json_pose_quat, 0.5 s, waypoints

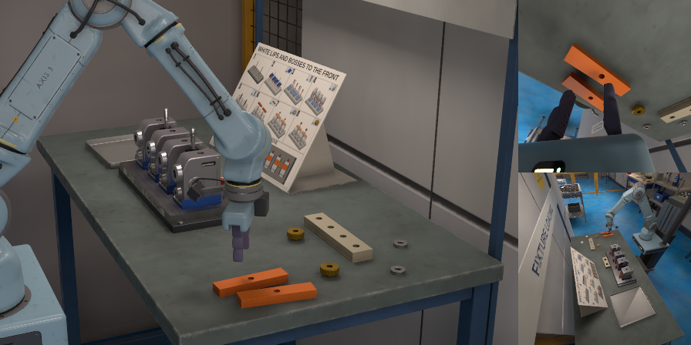R 498 -127 79, 0 0 -100, 58 82 0, 43. Base. Camera -62 -1403 707, 40 86 -33, 91 -42 0
{"arm": {"position": [0.498, -0.127, 0.079], "rotation": [0.002, 0.302, 0.953, 0.001], "gripper": 0.043}, "base": [0.000, 0.000, 0.000]}

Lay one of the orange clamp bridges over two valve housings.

{"arm": {"position": [0.533, -0.185, 0.052], "rotation": [0.005, 0.072, 0.997, 0.000]}}
